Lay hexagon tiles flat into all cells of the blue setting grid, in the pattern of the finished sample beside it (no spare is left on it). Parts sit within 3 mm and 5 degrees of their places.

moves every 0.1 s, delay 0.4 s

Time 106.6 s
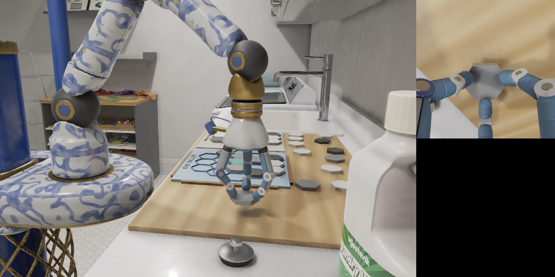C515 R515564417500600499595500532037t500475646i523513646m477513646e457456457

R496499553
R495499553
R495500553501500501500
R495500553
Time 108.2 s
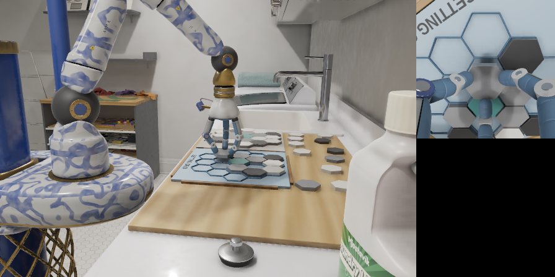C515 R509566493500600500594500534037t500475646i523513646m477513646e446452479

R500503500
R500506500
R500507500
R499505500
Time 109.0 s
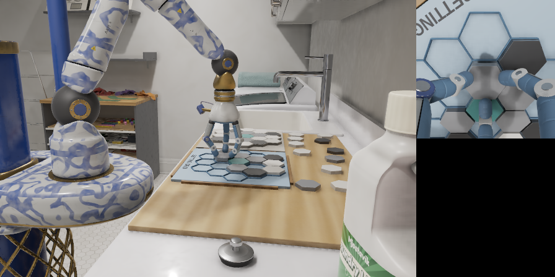C515 R509568493500600500594500534037t500475646i523513646m477513646e448453479

Rt500492501i506504501m494504501
Rt500492501i507505501
Rt500497501i504502501
Rm499500500
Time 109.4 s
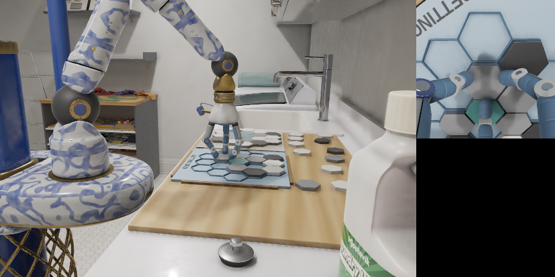C515 R509569493500600500594500534037t500474645i523513646m477513646e448453479

R500500500
Ri499500500
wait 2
R500495500
R501490499t500502500i498499500m502499500
R506486498499496499500t500504499i495497499m505497499
R513484497499492497500t500502500i499499500m502499500
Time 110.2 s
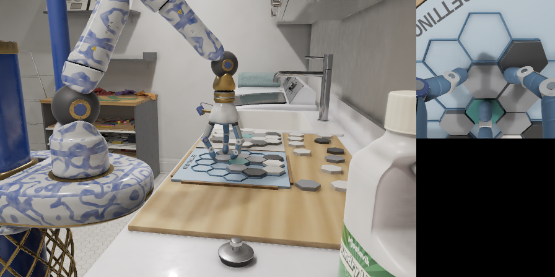C515 R509569493500600500594500534050t500467647i529517647m471516647e448453479

R526488494499489496500
R537494491498487496500m499501500
R548498489498486495500
R553499488498486495500
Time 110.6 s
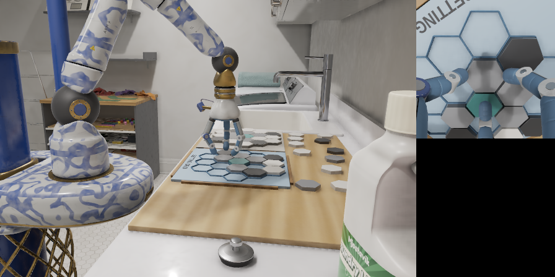C515 R511564493501600500593499538045t500469646i526515646m474515646e446452478

R555499486498486494500e531518503
R555500486499486494500
R556500487499485494500
R556500486498486494500
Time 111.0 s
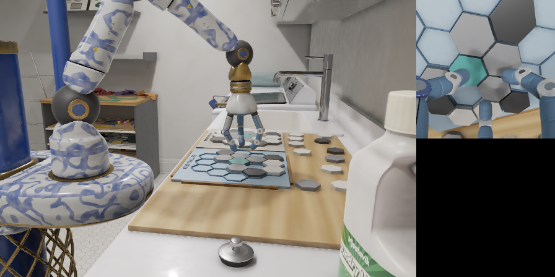C515 R528562489508600498583495555046t500469647i527515647m473515646e457457479

R555501487498486494500
R554502488499486494500
R551505487499486494500
R544509488499486494500
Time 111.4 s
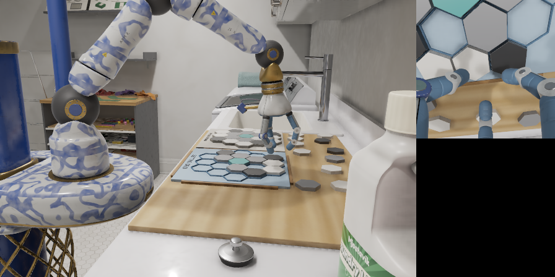C515 R552562482515599499569491572046t500469647i527516647m473515646e471467477

R531511492499489495500
R519510496499492496500
R509506498499495497500
R503502499
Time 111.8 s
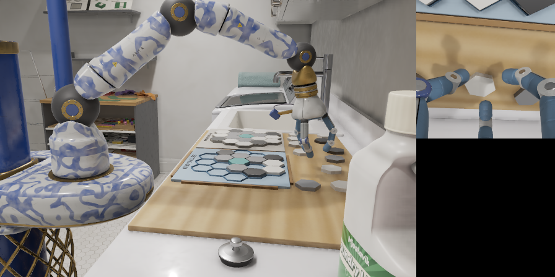C515 R575563476521598500552488585046t500469647i527516647m473515646e484480472

hold
hold
R509501502
R518503503
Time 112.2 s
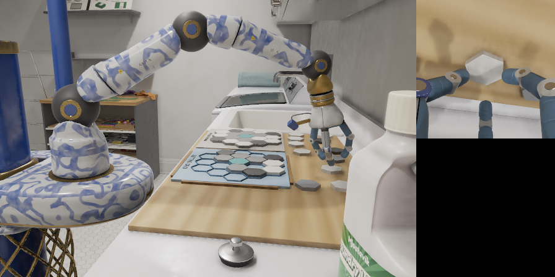C515 R582567475526597501542488590046t500469647i527516647m473515646e487485471

R523505502
R522506502
R515507501
R508508501
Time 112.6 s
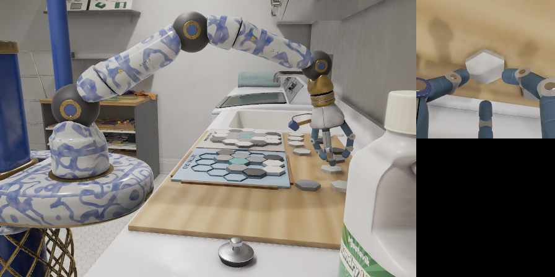C515 R585567475526597501542487590046t500469647i527516647m473515646e490490471

R502507500
R497505500
R489502499
R482500498
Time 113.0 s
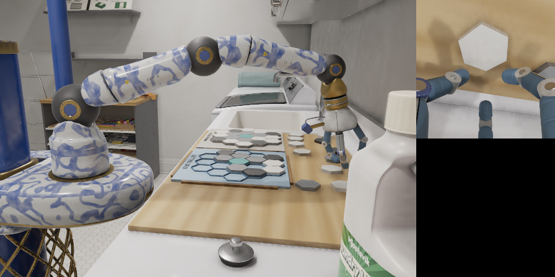C515 R593570476526597501542488590046t500469647i527516647m473515646e496502471

R481499498
R484499499
R491498500
R497495500
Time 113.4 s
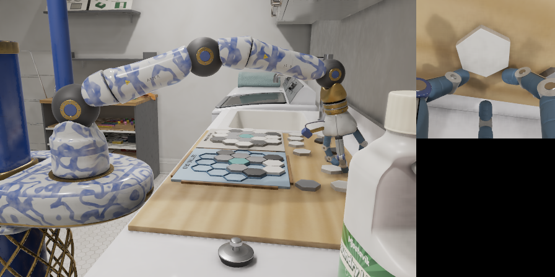C515 R590572475526597501542487590046t500469647i527516647m473515646e493494471

R500492499
R500489499500501501500t500498500i502501500m498501500
R498492500501504503500
R497497501501508505500
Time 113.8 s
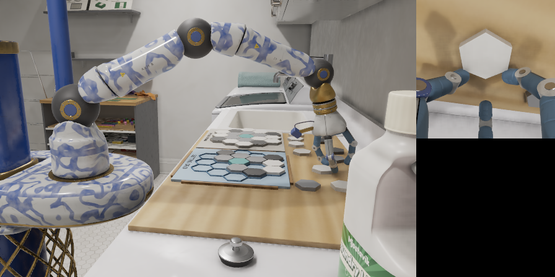C515 R584571475526596501542487590046t500469647i527516647m473515646e489488471

R494500500501511507500
R491500499501513508500
R489499499501514508500
R488500499501514508500
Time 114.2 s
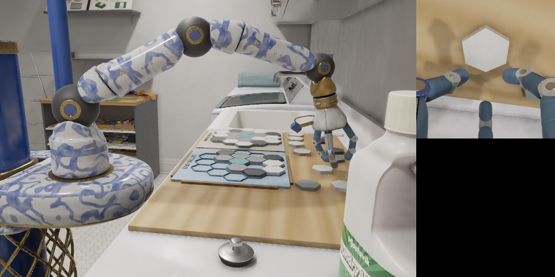C515 R584568475524597501546488588049t500467647i528516647m472516646e490489471

R488500499501514508500
R490500499501513508500
R493501499501511507500
R496501499501508505500
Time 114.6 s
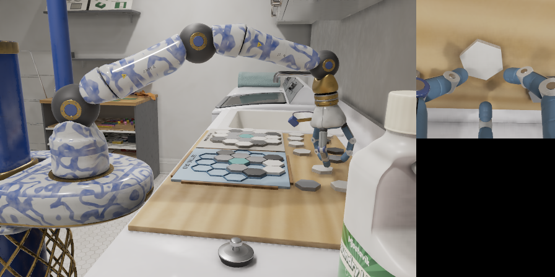C515 R580568475512599499564493577050t500467647i529517647m471516646e492493472

R497500500501504503500
R499499500
hold
hold
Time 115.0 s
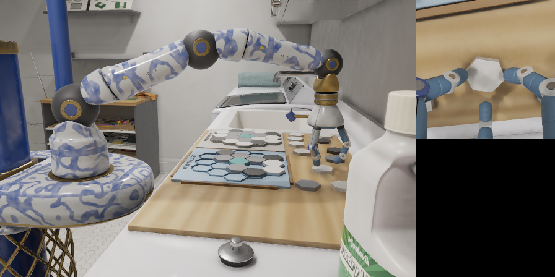C515 R576568475502600499577499564050t500467647i529517647m471516646e494497472

R501504500500506500500
R502508500500510500500
R502510500500507500500
R501508500t500503500i497498500m502499500
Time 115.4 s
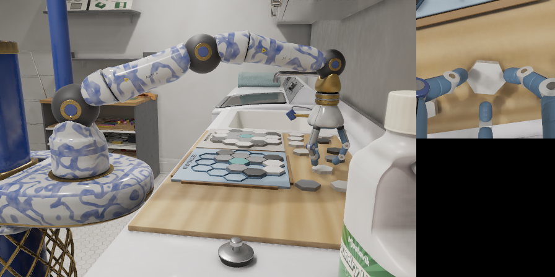C515 R575568475500600500578500562050t500467647i529517647m471516646e494498472

R500505500t500505500i495497500m504498500
R500503500t500505500
Rt500501500i498499500m504498500
Rt500505499i494496498m505497499
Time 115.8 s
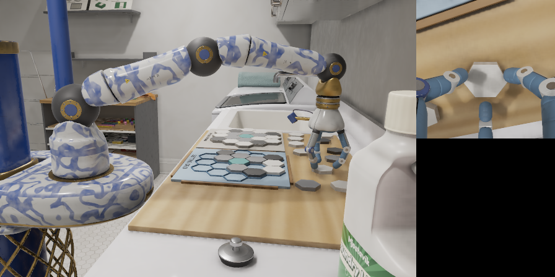C515 R576572475500600500584500554050t500467647i529517647m471516646e495500472

Rt500506498i492495497m507496498
R500500500
Rt500506498m506496497
Rt500505499i493496498m506496498
Rt500504499i492496497m507496497
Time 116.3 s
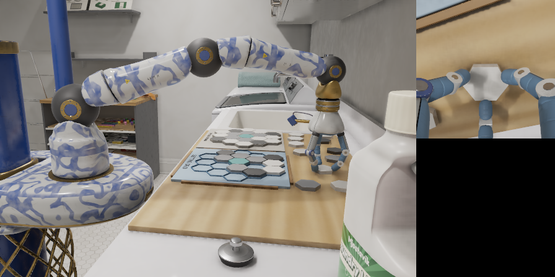C515 R576572475500600500584500554042t500471647i525515647m475515647e495500472

Rt500505499i491495497m508496497
Rt500506498i490494496m510495496
Rt500507498i489494496m511494496
Rt500508497i488493495m512494495
R500501499t500509497i487492495m513493495
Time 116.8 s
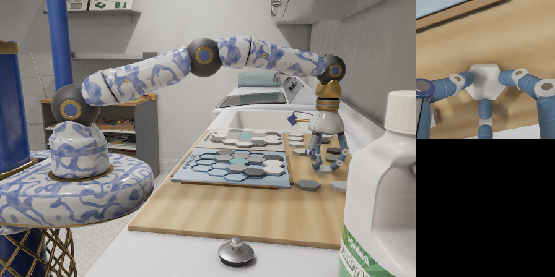C515 R576572475500600500584500554037t500475646i523513646m476513646e495500472

R500500500i486492494m514492494
R500499500t500510496i485491493m515492493
R500498500t500511496i484491493m516491493
R500496500t500512495i483490492m517491492
R499493500t500513495i481490491m518490492
R495488503500502500500t500514494i480489490m519490491
R488484507500504500500t500515494m520489490
R477485515500505500500t500516493i478488489m521488489
R467489522500505500500i477487488m522488489e473457518
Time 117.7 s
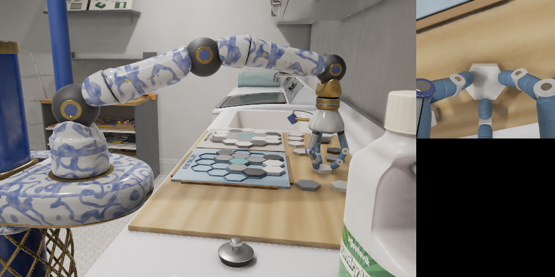C515 R576570475500600500584500554037t500475646i523513646m476513646e495499472

R459494526500506500500t500517492i476487487m523487488e469458520
R456498529500506501500t500518492i476486486m524487487e467463518
R454500530500506501500t500519491i475486485m525486486
R454500530500506501500
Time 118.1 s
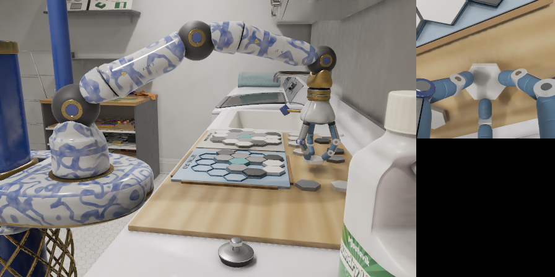C515 R567565481500600500587500549036t500475646i523513646m476513646e487485477

R457499528500506501500
R463500523500505501500
R473503517500504501500
R484504511500503501500
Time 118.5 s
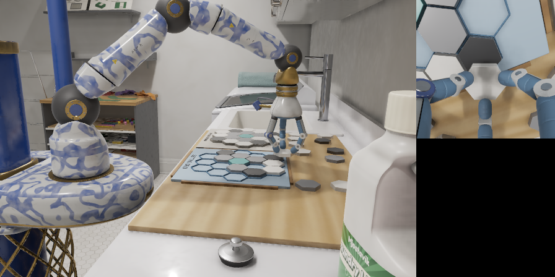C515 R547565494501600500591499540036t500475646i523513646m476513646e472470484

R493503505500502501500t500517492i477487487m523488488
Rt500513495i482490491m518490492
hold
hold
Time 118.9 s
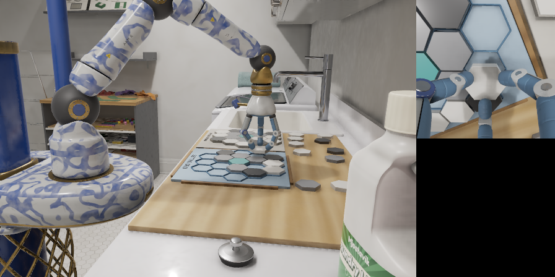C515 R535565502501600500594500534036t500475646i523513646m476513646e464464487

R500501500501501500500
R500503501
R500506500
R500507500
R500505500
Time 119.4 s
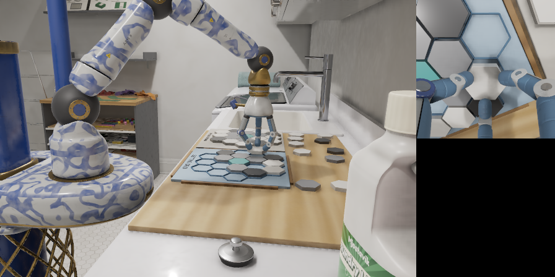C515 R535566502500600500594500534036t500475646i523513646m476513646e464464487

R500503500
Rt500508496i487493494m513493494
Rt500499499i498499498m503499498
Rt500493501i505503500m496503500
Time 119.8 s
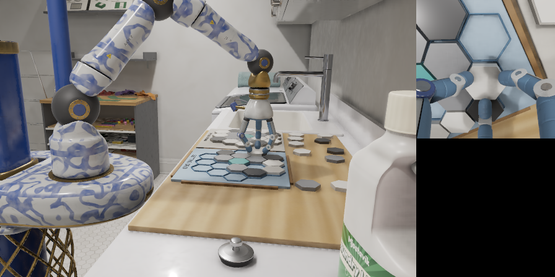C515 R535568502500600500594500533036t500475646i523513646m476513646e465465487

Rt500492501i506504500m495504500
Ri507504501m494504501
Ri503502501m497502501
hold
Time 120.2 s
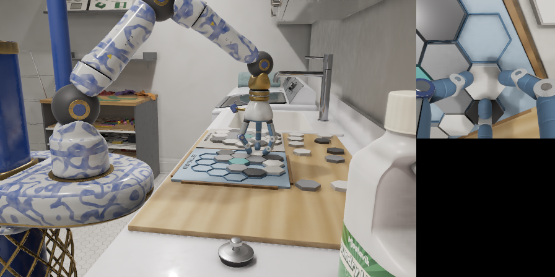C515 R535569503500600500594500533037t500474645i523513646m476513646e466465487

hold
Rt500501500
hold
hold
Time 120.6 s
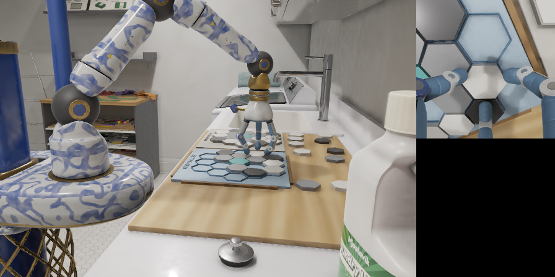C515 R535569502500600500594500533050t500467646i529517647m471517647e466465487

R500496500
R501491499t500502500i498499500m502499500
R503486495499497499500t500504499i494497498m506497498
R507483489499494498500t500501500i498499500m502499500
R516487479498491497500t500504499i495497498m505497498
R524493469498490496500t500499501i502501501m499501501
R529498462498489496500
R531500458498489496500
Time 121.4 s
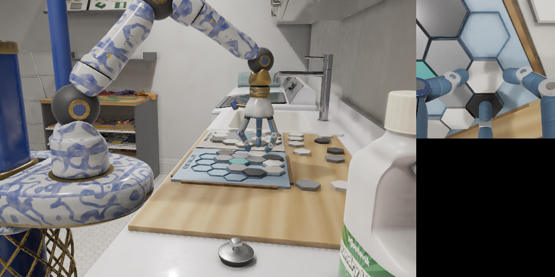C515 R536565501501600500593499536044t500470646i526515646m474515646e464464486

R533500456498490496500
R534500455498489495500
R533499456498489495500
R532499456498490495500
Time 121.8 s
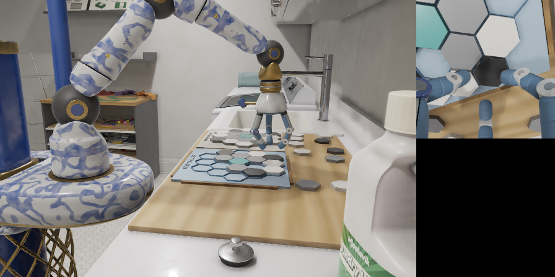C515 R546562487506600498587496550045t500470647i526515647m474515646e469466479

R532501457498490496500
R532503457498489496500
R530506460498489495500
R526509465498490495500
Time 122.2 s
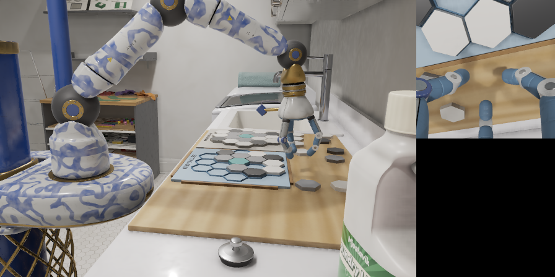C515 R561562468513599497577492563046t500469647i527516647m474516647e477472470

R518510475499492496500
R512510485499494497500
R505506494499496498500
hold
